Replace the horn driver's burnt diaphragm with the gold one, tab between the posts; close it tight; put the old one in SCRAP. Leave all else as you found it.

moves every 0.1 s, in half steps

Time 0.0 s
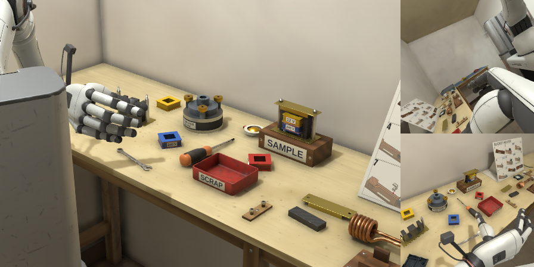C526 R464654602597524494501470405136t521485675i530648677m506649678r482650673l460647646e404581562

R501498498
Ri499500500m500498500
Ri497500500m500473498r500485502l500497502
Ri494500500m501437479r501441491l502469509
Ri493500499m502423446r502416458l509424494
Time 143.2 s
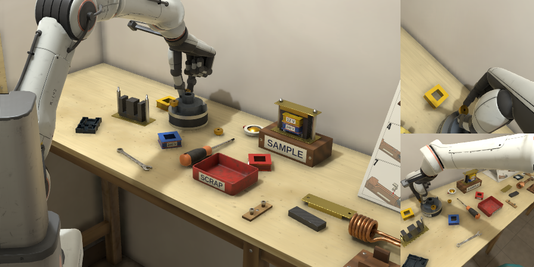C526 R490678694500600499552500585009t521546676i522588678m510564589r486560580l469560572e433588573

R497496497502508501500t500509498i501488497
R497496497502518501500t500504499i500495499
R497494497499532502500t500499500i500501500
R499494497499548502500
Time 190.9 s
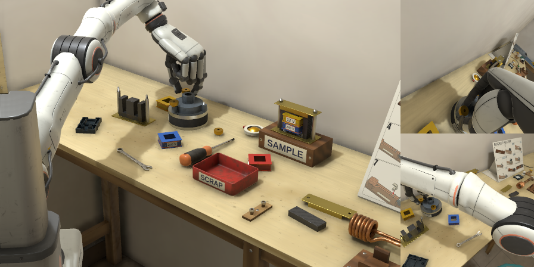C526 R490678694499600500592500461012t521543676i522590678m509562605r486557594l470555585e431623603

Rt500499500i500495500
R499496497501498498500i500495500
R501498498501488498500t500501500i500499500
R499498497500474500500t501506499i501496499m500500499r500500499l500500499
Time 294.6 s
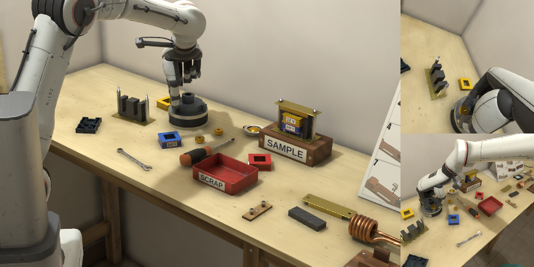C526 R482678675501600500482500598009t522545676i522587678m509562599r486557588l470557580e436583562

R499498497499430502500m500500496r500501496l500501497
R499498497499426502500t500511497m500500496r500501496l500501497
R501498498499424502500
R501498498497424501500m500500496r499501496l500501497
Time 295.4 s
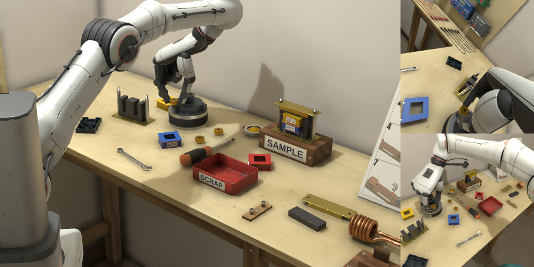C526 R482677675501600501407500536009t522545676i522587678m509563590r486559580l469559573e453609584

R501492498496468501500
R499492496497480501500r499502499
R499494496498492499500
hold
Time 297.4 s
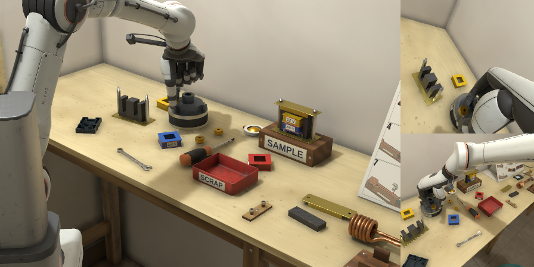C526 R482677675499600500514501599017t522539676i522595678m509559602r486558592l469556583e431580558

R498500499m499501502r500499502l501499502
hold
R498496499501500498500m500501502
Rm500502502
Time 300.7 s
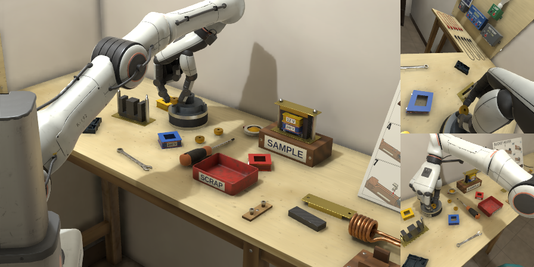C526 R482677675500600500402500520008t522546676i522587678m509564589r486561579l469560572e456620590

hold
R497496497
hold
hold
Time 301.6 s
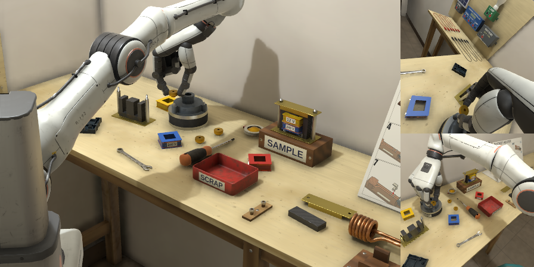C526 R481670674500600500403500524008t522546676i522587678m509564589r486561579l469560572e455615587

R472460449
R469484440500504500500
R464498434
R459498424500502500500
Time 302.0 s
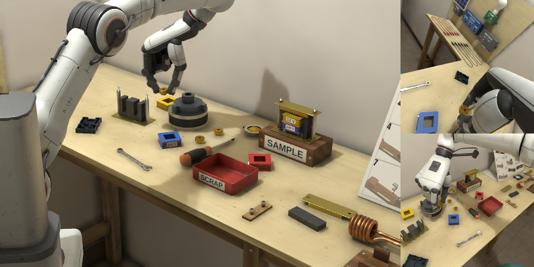C526 R475665662500600500404500528008t522546676i522587678m509564589r486561579l469560572e446595574

R454498414
R451498409
R452506413497502501500
R465534432
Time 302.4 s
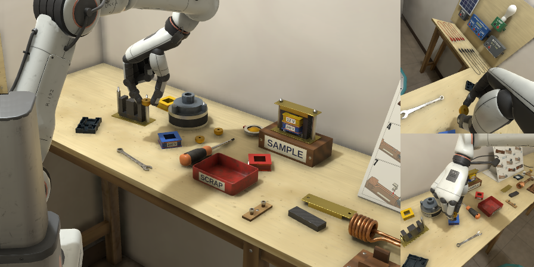C526 R464665643501600501404501529008t522546676i522587678m509564589r486561579l469560572e435580557

R478566455
R490588480
R495592494
R499580497
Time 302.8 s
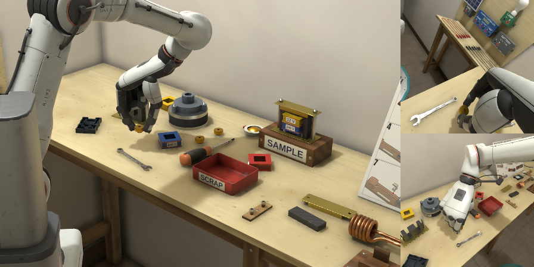C526 R461683637500600499404500529008t522546676i522587678m509564589r486561579l469560572e435580557

R501562498
R501542498
R500528500
hold
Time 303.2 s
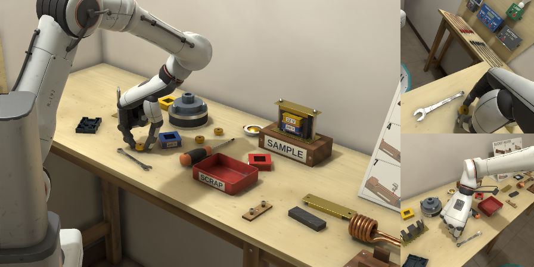C526 R461694637500600499404500529008t522546676i522587678m509564589r486561579l469560572e438582560

R499502497
hold
hold
R498498499
hold
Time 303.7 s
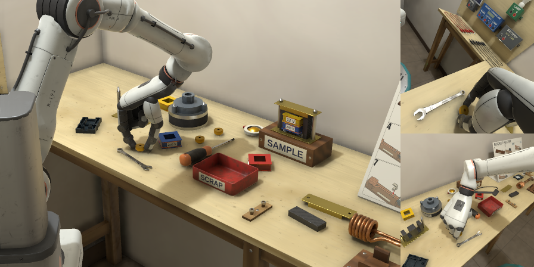C526 R461694637500600500404500529009t522546676i522587677m509564589r486561579l469560572e438582560

hold
R501498498
Rt500509498i501492498
R501500498t500503499i500497499
Rt500499500i500501500
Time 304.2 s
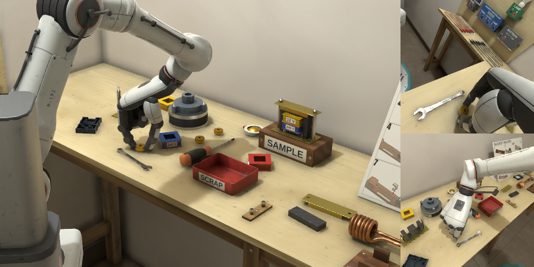C526 R461694637500600500404500529010t521545676i522587677m509564589r486561579l469560572e438582560

Rt500499500i500501500
Rt500499500i500502500
Rt501498500i500503500
Rt501495500i500506500m500499502r500499501l500499501
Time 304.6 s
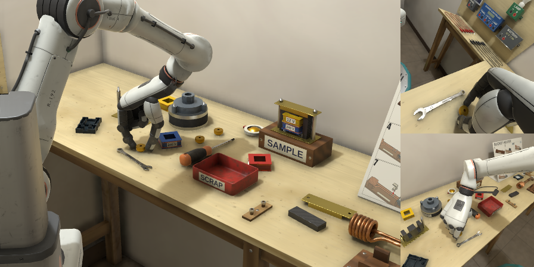C526 R461694637500600500404500529013t521543676i522589677m509564589r486561579l469559572e438582560

Rt500487500i499514500m500497505r500496504l501498505
Rt500484500i499516500m500496508r500498504l500498504
Rt500486500i499515501m500498510r500498509l501498508
Rt500495500i500510501m499500509l501499505
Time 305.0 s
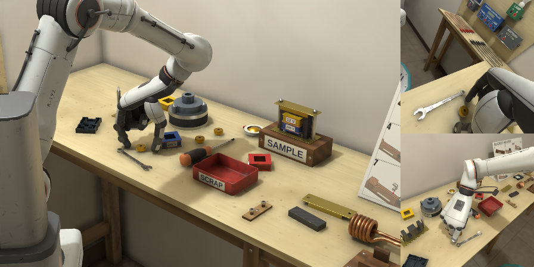C526 R461694637500600500404500529035t522526676i521605678m509560599r486558587l469556579e438582560

Rt500502501i500506501m499502507r500499504
Rt500504500i500503500r500500503l501500502
Ri500501500m500501502r500500503l500500502
Ri500503500r500500504l501499504
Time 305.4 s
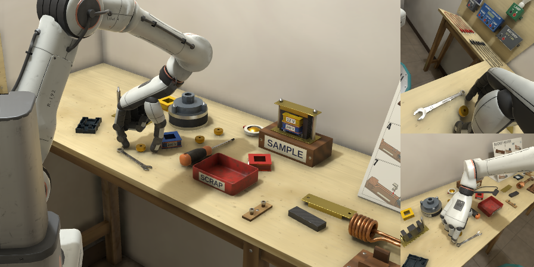C526 R461694637500600500404500529034t522530676i521609678m509562605r486558592l469556582e438582560

Rt500505500i500495500m500500499r500500501l501499502
Rt500510499i501490499m500500495r500500496l501500497
Rt500512498i501487498r500500496
Rt500509498i501488498m500500495r500500496l501501496
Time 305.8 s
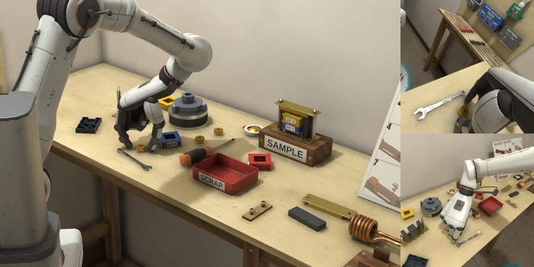C526 R461694637500600500404500529018t522540675i522598676m509562600r486557589l470556580e438582560

Rt500492501i499503501m500500503r500500503l500500503
Ri499506502m500499505r500500503l500499504
hold
R498498499i499504501m500500503r500500503l500500502
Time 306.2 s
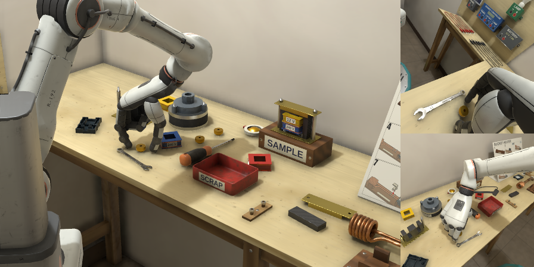C526 R461694637500600500404500529028t522531676i522601678m509561604r486557592l470555584e438582560

R498484499m500501502
R499462497
R499436497i500499500
R498418499500502500500
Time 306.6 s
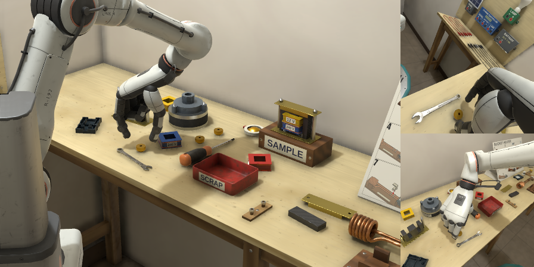C526 R461684637500600500404500529031t522531676i521604678m509561605r486557594l470556585e436581558

R503406505500506500500
R507406511500512500500
R518436529500532500500
R532470546499550502500
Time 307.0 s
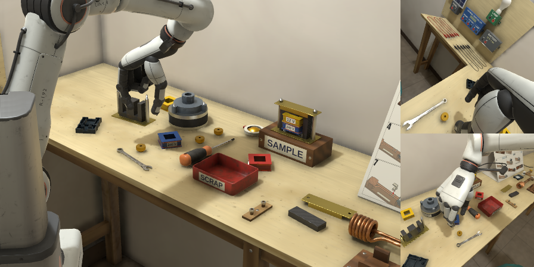C526 R464668642500600500411501546031t522531676i521604678m509561605r486557594l470556585e433578553

R537490556499558502500
R537498556502560501500
R535500555503560499500
R537498556503560497500
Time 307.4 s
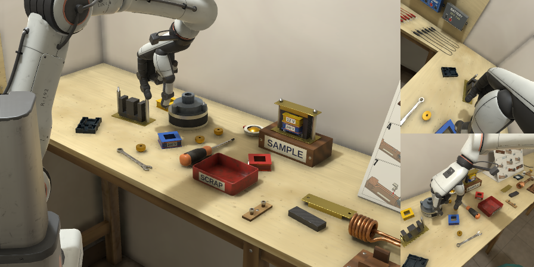C526 R473667654499600498440501580031t522531676i521604678m509561605r486557594l470556585e434579554

R536498558503560497500
R536498558505560497500
R537500556505560497500
R537498556505560497500
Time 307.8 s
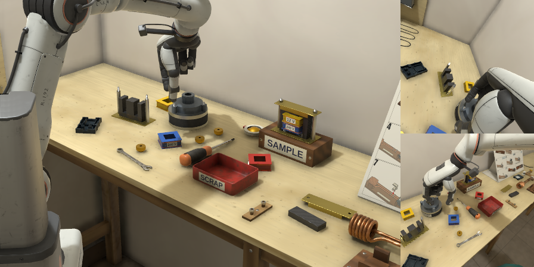C526 R481667667499600498481502598031t522531676i521604678m509561605r486557594l470556585e433579555

R536498558505560497500
R533498554503558497500
R532500550503554497500
R529500547503548497500
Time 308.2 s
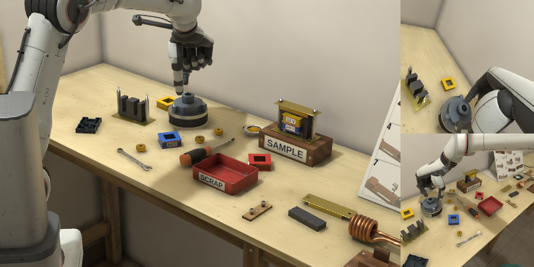C526 R489667678498600499523502597031t522531676i521604678m509561605r486557594l470556585e432580559

R520506536503536497500
R512512523504522495500
R503512509
R499504502501502498500
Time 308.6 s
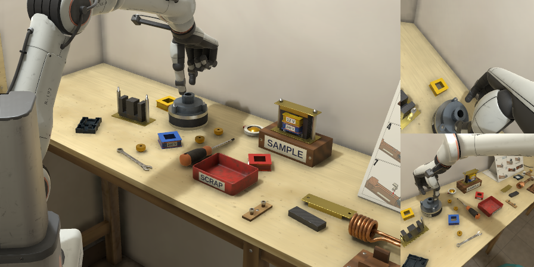C526 R491670683500600500536500593031t522531676i521604678m509562605r486557594l470556585e432582563

hold
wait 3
R501498498
R501500496
R501500496
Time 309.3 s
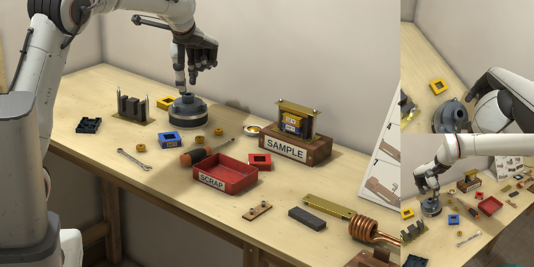C526 R492670682500600500536500593031t522531676i521604678m509562605r486557594l470556585e433582563

hold
hold
R500508500i500497499
R500518500t500504500i500494499m500500499r500500498l501500499
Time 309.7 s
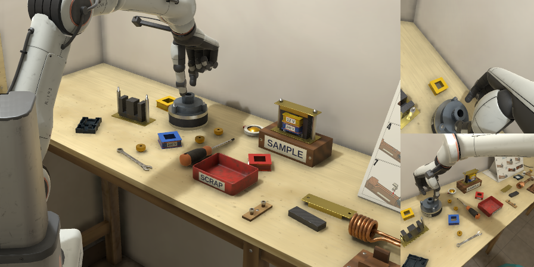C526 R492671683500600500536500593030t522531676i522602678m509561605r486557594l470556585e433582563

R500524500t500502500i500497500m500501500r499500500l501500500
R501524498t500503500i500497500r500500499
R499522497t500499500i500501500m500500501r500500501
R499518497
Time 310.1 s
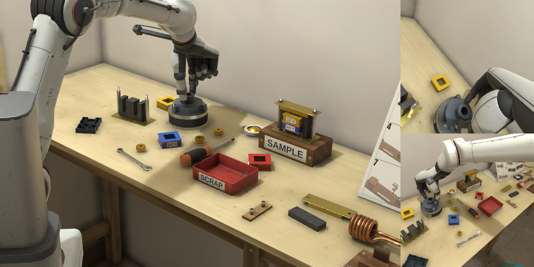C526 R492677683500600500536500593027t522533676i522600678m509562605r486557594l470556585e434583564

R499508497
hold
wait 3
Rt500504500i500496500
hold
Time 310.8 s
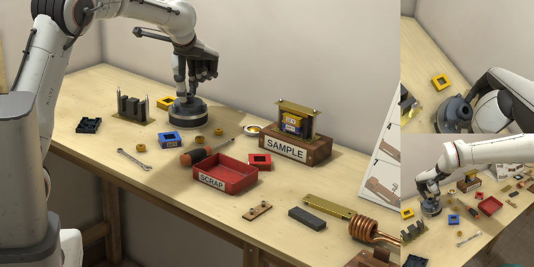C526 R492677683500600500536500593027t522533676i522600678m509562606r486557594l470556585e434583564

Rt500504500
Rt499504500i499496500
Ri499496500
Rt500503500i500496500
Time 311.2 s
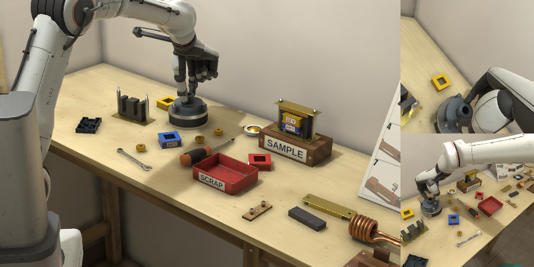C526 R492677683500600500536500593019t521538676i521595678m509561605r486557594l470556585e434583564

Rt500504500i500495500
Rt500499500i500495500
Rt500499500i499500500
Rt501505499i501495499m500500499r500500499l500500499
R499496497t501512497i501490497m500500496r500500496l500500496
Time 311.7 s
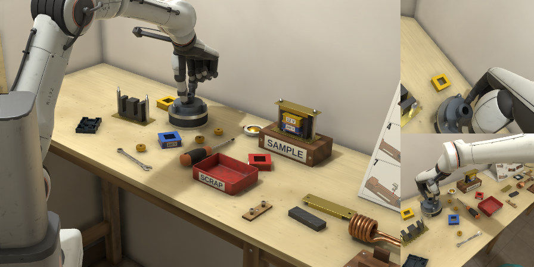C526 R492677683500600500536500593017t521538677i521592678m509562605r486557594l470556585e434583564

R499492497t501516496i502486496m500499495l501500496
R499486497m500500495r500500496l501501496
R499480497i502486496m500500495r500500496l501501496
R499476497m500500495r500500496
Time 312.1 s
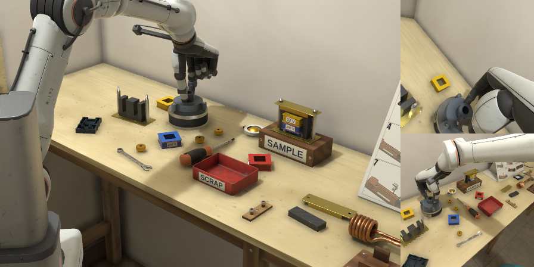C526 R492675682500600500536500593015t521540676i522591678m509562599r486557589l470556579e433583564

R499472497m500500496r500501496l500501497
R501462498m500500496r499501496l500501497
R499452497500502500500m500500496r499501496l500501497
R494434494500504500500m500500496r499501496l500501497
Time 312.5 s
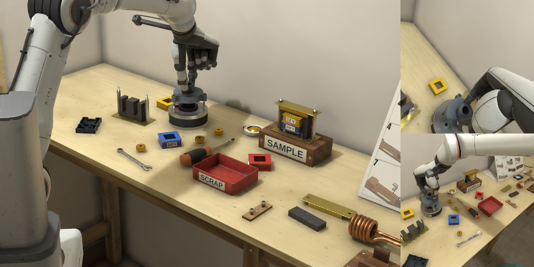C526 R492668682500600500537500593015t521540676i522591678m509562594r486558584l470558575e432582562

R482424484500506500500
R460444460500516500500m500501497r500502498l500501498
R435476440500526500500
R424494430500532500500m500502498r500502498
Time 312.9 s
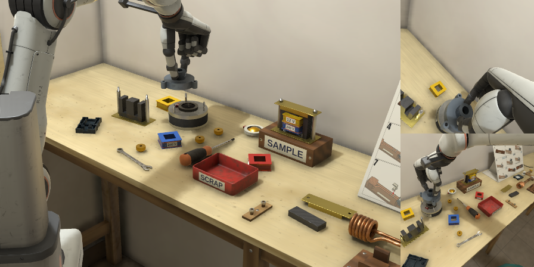C526 R484657675500600501548499588015t521540676i522591678m509562590r486559581l469559573e425576552

R420498429498534499500
R418500434497538501500
R412502445497542501500
R410506459496546501500
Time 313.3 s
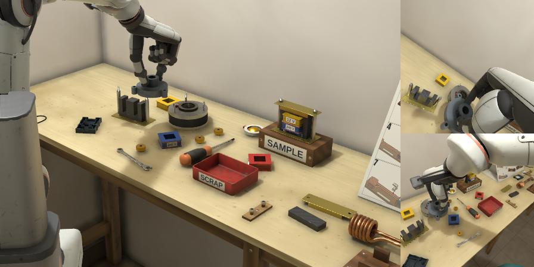C526 R466657662500600502571499570016t521540676i522591678m510564589r486560580l469559572e414571537

R408510471495552503500
R431538485496542501500
R461574492496524501500
R484598497495510503500
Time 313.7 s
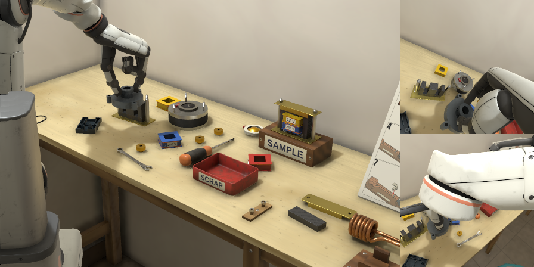C526 R452665658501600501589499546016t521540676i522591678m510564589r486560580l469559572e412571539

R494600498
R501584498
R501562498
R501544498
